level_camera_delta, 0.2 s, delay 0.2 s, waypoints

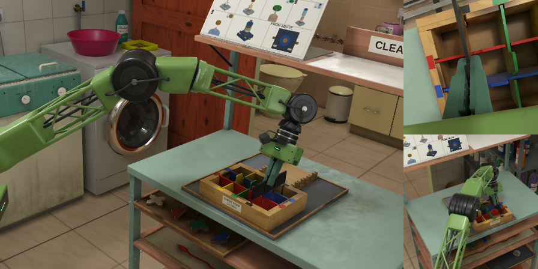R 233 674 1230, -30 90 -32, -72 0 69, 3. Base. Camera 767, 3 39 92, 100 -7 0

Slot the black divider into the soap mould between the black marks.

R500504500500500500497 B500500500
